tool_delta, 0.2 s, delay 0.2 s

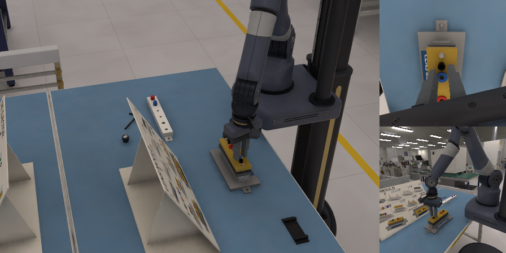R 165 1017 1281, -1 100 0, -83 -1 -56, 19. Base. Camera 1910, 1 58 81, 100 -1 0

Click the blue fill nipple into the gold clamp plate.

R421504491500500503512 B500500500
